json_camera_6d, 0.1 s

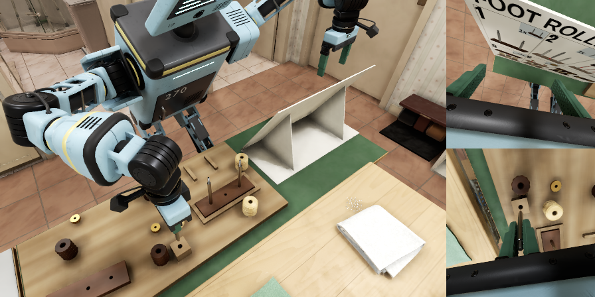R -109 170 608, 2 71 71, -58 -57 59, 9. L 360 -273 901, 2 71 70, -77 46 -44, 110. Base. Camera 702, -2 -71 -71
{"right": {"position": [-0.109, 0.170, 0.608], "rotation": [-0.817, 0.419, -0.397, -0.577, -0.568, 0.587], "gripper": 0.009}, "left": {"position": [0.360, -0.273, 0.901], "rotation": [0.637, 0.533, -0.557, -0.771, 0.462, -0.439], "gripper": 0.110}, "base": [0.000, 0.000, 0.000]}

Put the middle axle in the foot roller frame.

{"right": {"position": [-0.103, 0.165, 0.615], "rotation": [-0.817, 0.418, -0.397, -0.576, -0.568, 0.588], "gripper": 0.000}, "left": {"position": [0.360, -0.273, 0.901], "rotation": [0.637, 0.533, -0.557, -0.770, 0.462, -0.440], "gripper": 0.110}, "base": [0.000, 0.000, 0.000]}
